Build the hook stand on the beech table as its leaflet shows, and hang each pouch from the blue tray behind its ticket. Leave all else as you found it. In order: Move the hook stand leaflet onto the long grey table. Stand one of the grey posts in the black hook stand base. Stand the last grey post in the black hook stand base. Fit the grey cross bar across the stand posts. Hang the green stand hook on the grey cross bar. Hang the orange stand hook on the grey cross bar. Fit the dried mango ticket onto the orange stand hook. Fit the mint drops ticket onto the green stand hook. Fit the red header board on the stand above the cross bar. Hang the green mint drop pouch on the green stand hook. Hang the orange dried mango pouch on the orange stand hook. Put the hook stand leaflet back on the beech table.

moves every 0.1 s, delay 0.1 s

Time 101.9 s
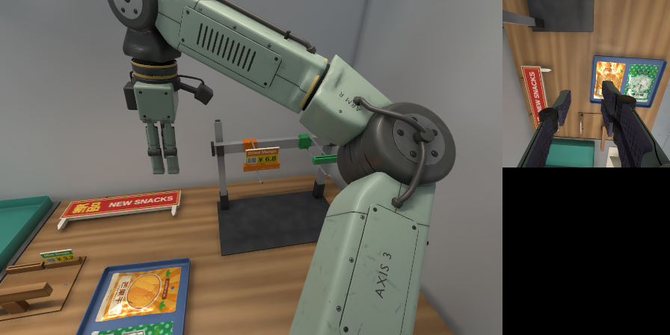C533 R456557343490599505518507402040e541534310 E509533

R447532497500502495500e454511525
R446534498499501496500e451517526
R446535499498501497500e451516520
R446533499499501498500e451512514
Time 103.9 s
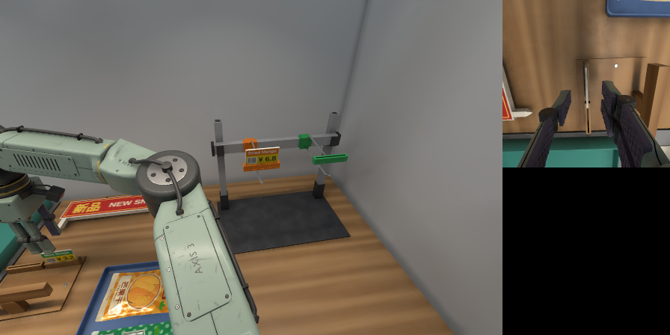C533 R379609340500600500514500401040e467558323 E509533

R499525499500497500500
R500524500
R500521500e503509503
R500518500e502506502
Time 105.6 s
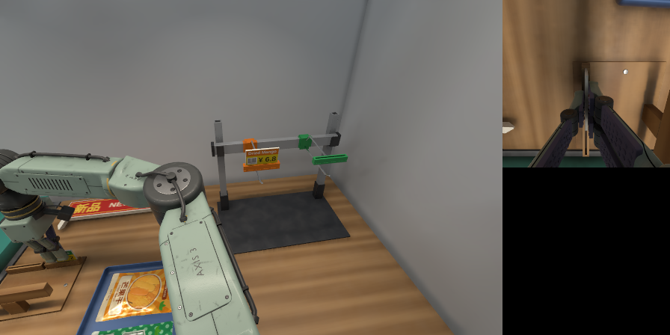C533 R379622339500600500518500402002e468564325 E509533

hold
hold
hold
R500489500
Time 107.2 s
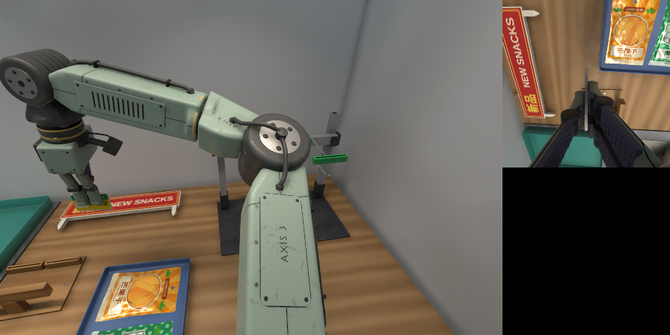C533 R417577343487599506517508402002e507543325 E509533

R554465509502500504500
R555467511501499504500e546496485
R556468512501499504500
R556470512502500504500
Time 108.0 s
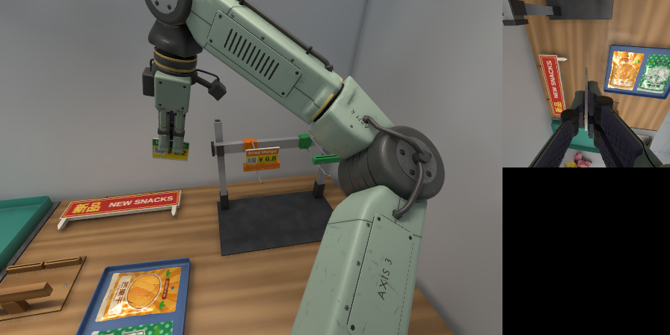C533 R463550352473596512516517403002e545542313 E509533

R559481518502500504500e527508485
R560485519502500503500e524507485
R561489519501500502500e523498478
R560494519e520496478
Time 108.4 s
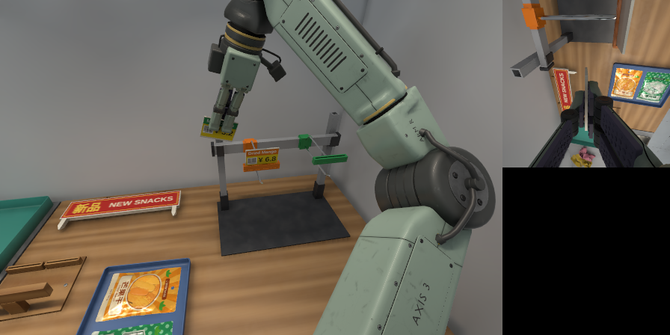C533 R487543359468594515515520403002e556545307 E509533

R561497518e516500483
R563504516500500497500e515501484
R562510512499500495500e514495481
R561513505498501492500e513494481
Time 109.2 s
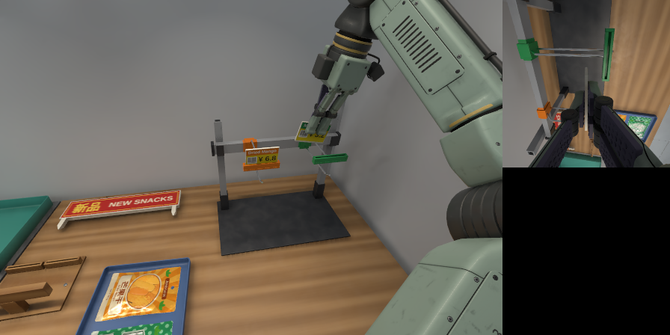C533 R537549365482598510517513402002e570543290 E509533

R521508488497500494500e505493485
R511505494498500496500
hold
hold
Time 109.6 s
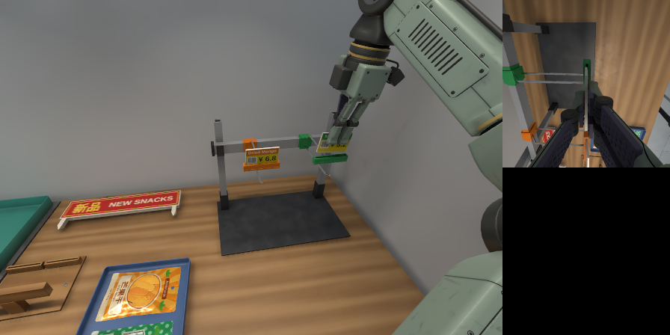C533 R545552361490599506518508402002e572540284 E509533

hold
R499502500
R499503500
R499504501501500500500
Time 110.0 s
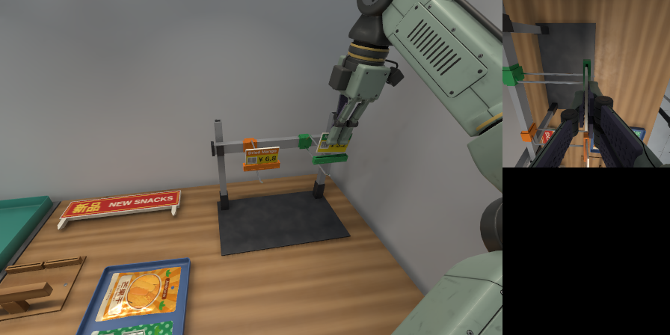C533 R545552361490599506518508402002e572540284 E509533

R500503500
R500502500
R501502500
R501502500
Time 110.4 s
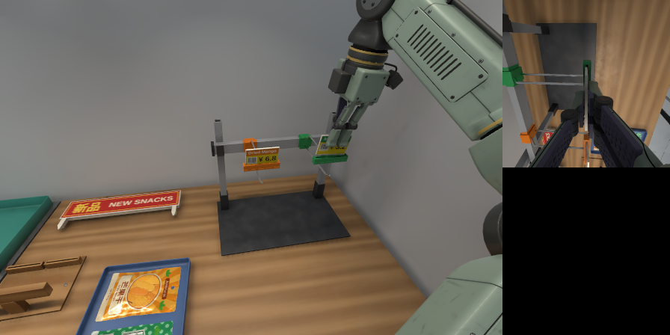C533 R545553361490599507518509402002e573541283 E509533

R501502499
R501502500
R502503501
R501503501500500499500
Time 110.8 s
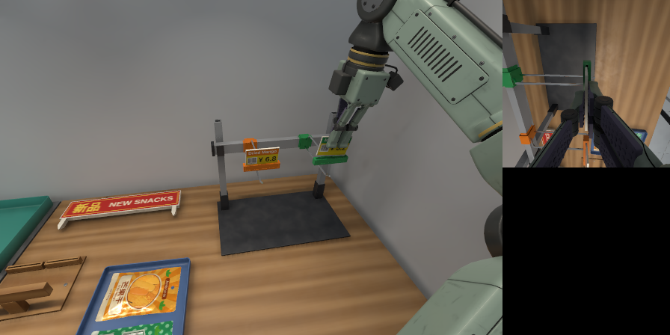C533 R545554361490599507518509402002e573541283 E509533

R500503501500500498500
R499503501500500497500
R499503501500501497500
R499503501501501497500
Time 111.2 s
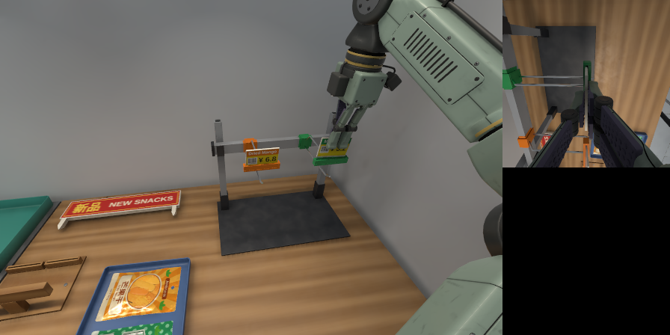C533 R545555361493600507518508402002e573541283 E509533

R499503501501500497500
R499503501501500497500
R499503501
R499505501500500499500
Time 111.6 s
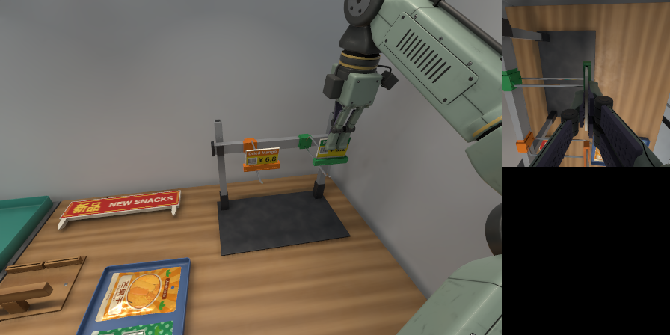C533 R545555361498600508518508402002e573540283 E509533

R499507501500500499500
hold
hold
hold
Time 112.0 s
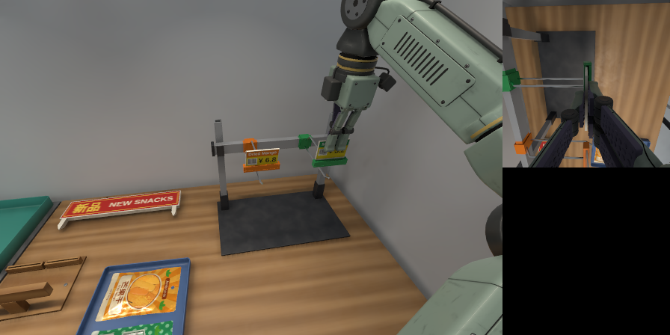C533 R544556361498600508518508402002e573540283 E509533

R501500501500500502500
R501494501499499505500e499498500
R502491501499499507500
R501490500499500506500
R501493499500500504500
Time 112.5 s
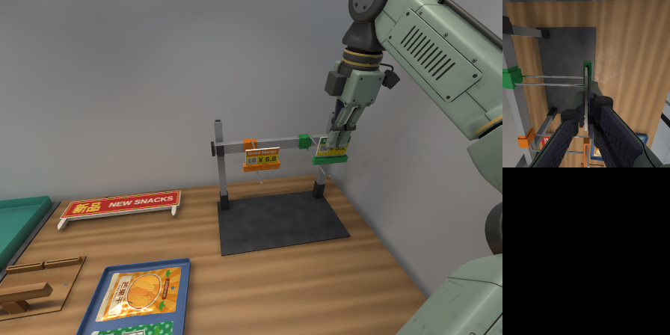C533 R545554361493599507518508402002e572540283 E509533

hold
hold
hold
R500502501
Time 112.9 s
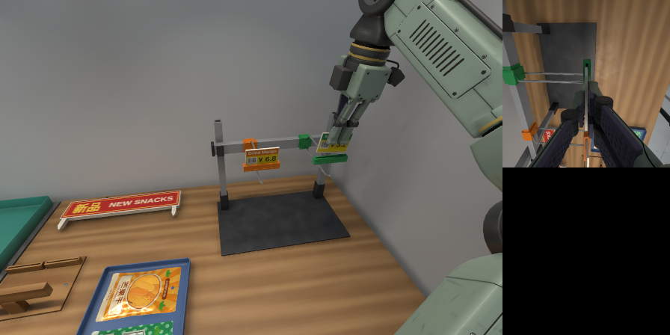C533 R545552361489599507518509402002e572540283 E509533

R500504501499500499500
R500504501
R500503500
R500502500
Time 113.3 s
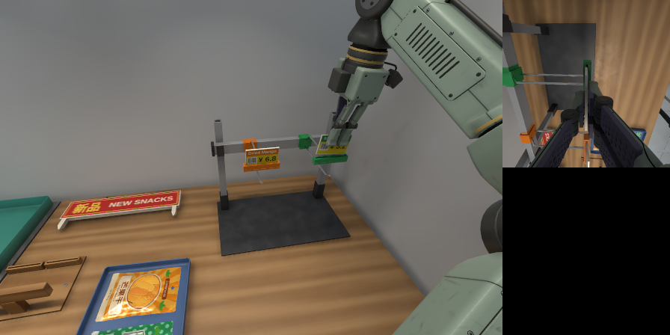C533 R545553361490599506518508402002e572540284 E509533

R501502500
R501502500
R501502499
R502502500
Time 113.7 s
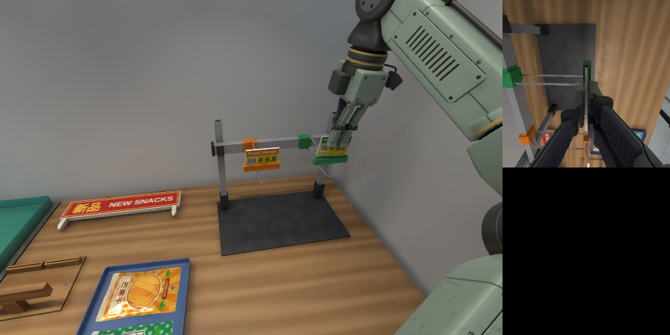C533 R545554361490599506518508402002e573541283 E509533

R502503501
R501502501500500499500
R500502501501500498500
R499501500501501497500
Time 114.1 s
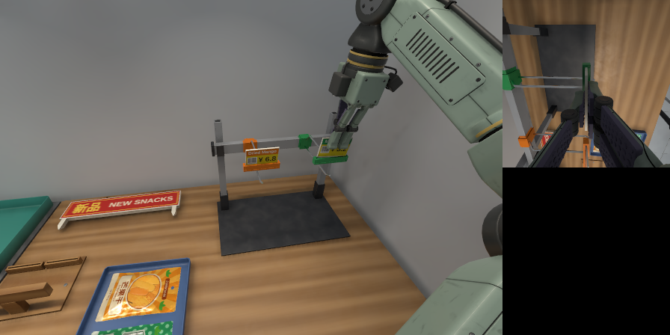C533 R546555361491599506518508402002e573541283 E509533

R499501500501501497500
R498501500500500497500
R499502500500500497500
R499502500501500497500
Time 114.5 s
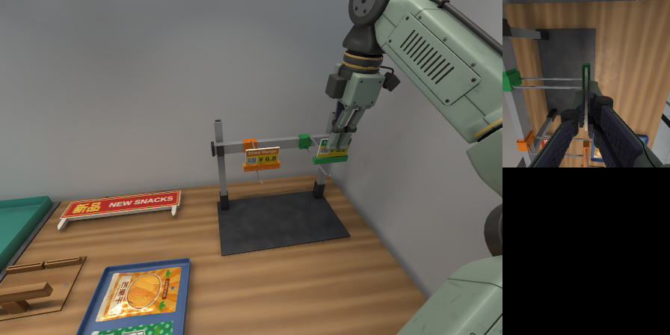C533 R545555361496600507518508402002e573540283 E509533

R499502500501500497500
R498503501
R498505501
hold
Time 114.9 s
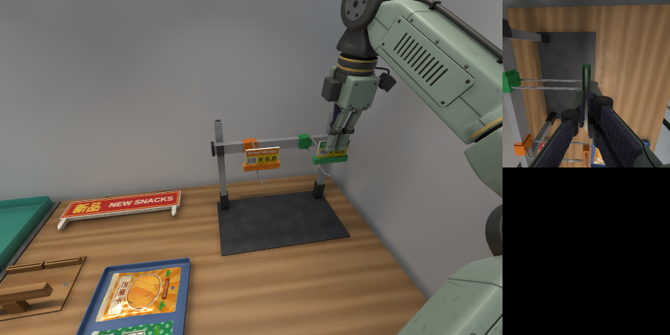C533 R545556361499600508518508402002e573540283 E509533

hold
hold
R500500500500500500513
hold
hold
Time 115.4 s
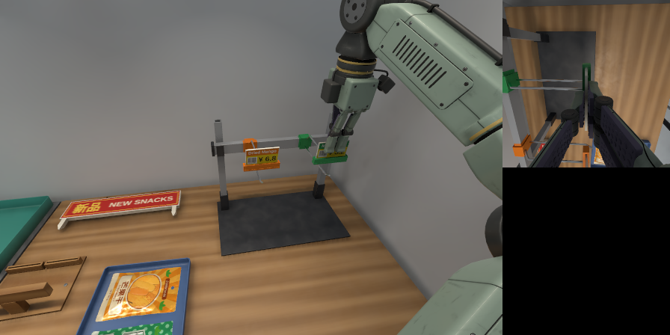C533 R544557361498600508518508402006e573541283 E509533

hold
hold
hold
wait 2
R500492500500500500540e496493499
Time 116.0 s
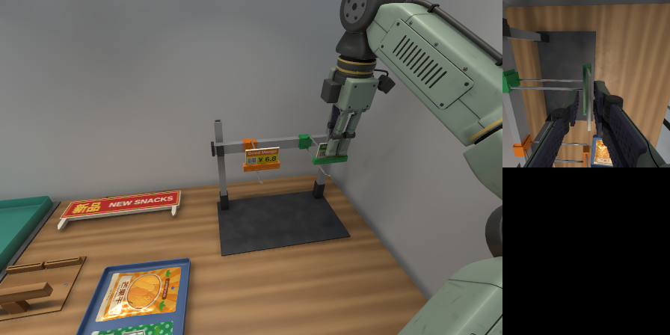C533 R544557361498600508518508402019e573541283 E509533

R500485499500500500540
R497481497500500500540
R494484496500500500540
R491492497499500500540
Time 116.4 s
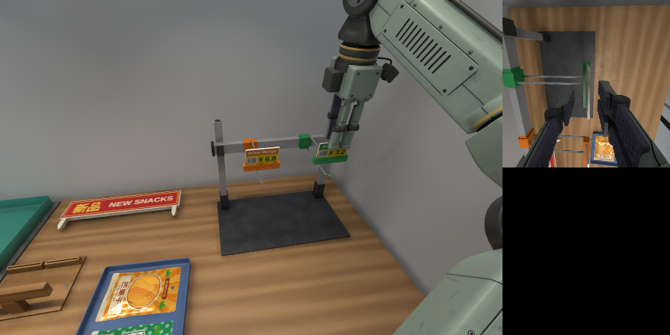C533 R544551360498600508518508402035e571537283 E509533

R489500497499500500540
R492503499500500500540
R497501500500500500540
R500500500500500500536
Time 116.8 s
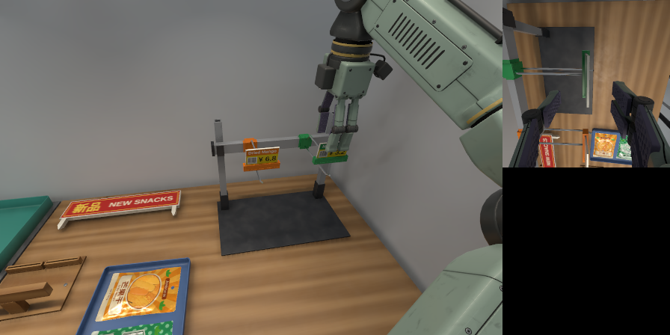C533 R540550359498600507518507402070e570537283 E509533

hold
hold
B500501500
B498505500
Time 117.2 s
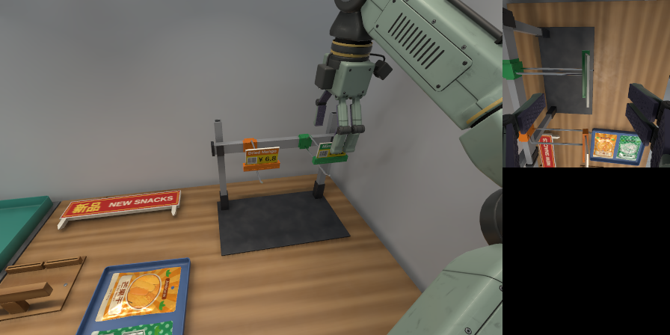C533 R540550359499600507518507402102e570537284 E509533

B497510500
B495515500
B494520500
B492524500
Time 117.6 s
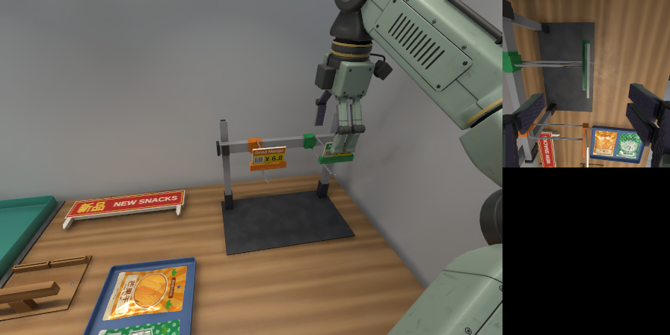C533 R540550359498600507518507402102e570537284 E509533

B491528500
B490531500
B489534500
B488538500
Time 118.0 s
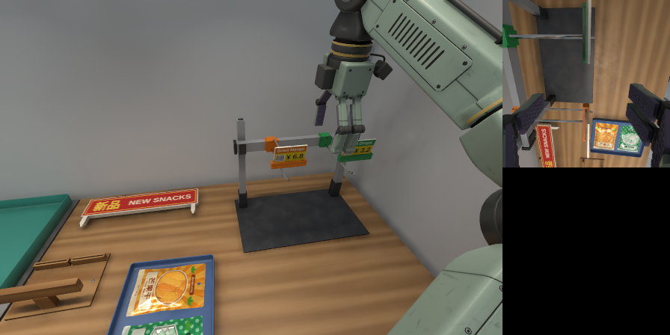C533 R540550359498600507518507402102e572537284 E509533

B487540500
B487542500
B486544500
B485545500
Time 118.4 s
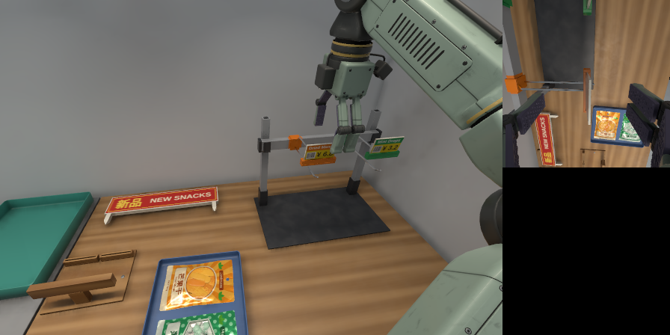C533 R540550359498600507518507402102e572537284 E509533

B485547500
B485546500
B486545500
B486544500
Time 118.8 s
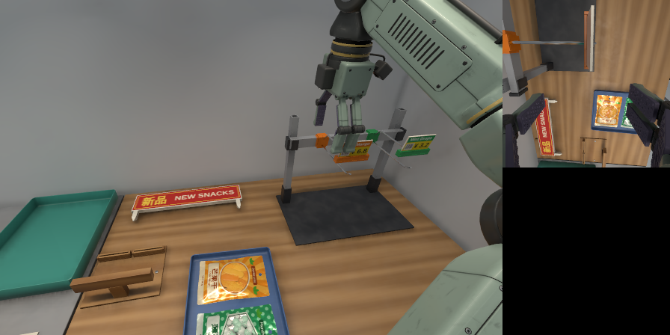C533 R540550359499600507518507402102e573537284 E509533

B486543500
B487541500
B488539500
B489535500
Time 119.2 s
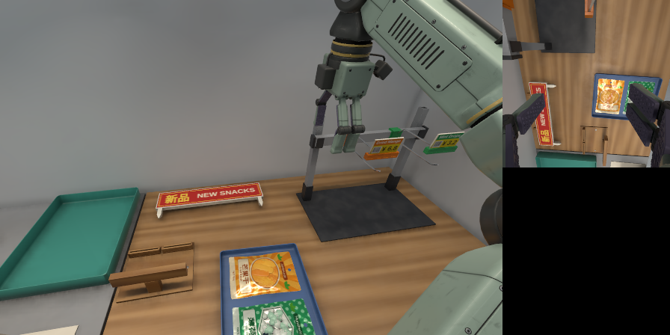C533 R540550359499600507518507402102e572537284 E509533

B489533500
B490530500
B492525500
B494520500
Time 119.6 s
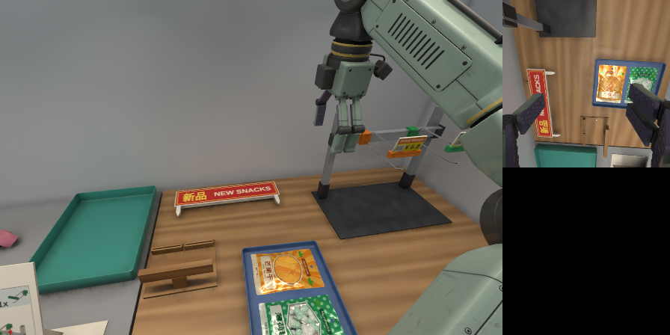C533 R540550359499600507518507402102e572537284 E509533

B495516500
R500500500 B496512500
B497507500
hold
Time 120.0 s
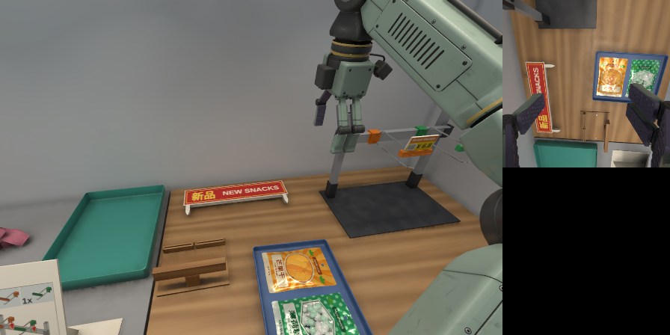C533 R540550359499600507518507402102e571537284 E509533

hold
hold
hold
hold
R492507503
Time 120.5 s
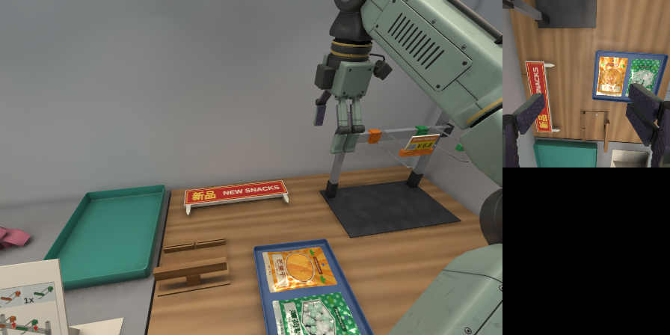C533 R540550359499600507518507402102e570537284 E509533

R484515508499500500500
R476526518
R473532526498500500500e490510524
R470538533498500500500e485511530
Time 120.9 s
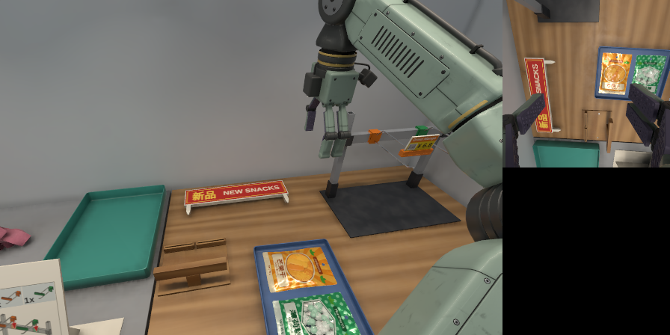C533 R535556363499600506518506402102e569539288 E509533

R469540538e481513534
R468539540499500500500e477515537
R467538541499500500500e473516537
R465538541e470517537
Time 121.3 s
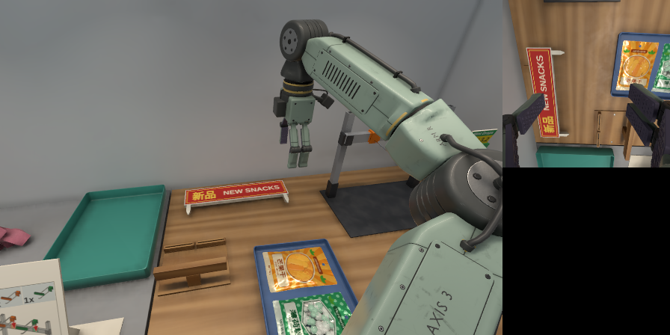C533 R520574380499600502518503402102e558546306 E509533

R464536539500500499500e467517534
R463535538e464517533
R460537538500500500500e460518532
R461538536500500500500e458519529
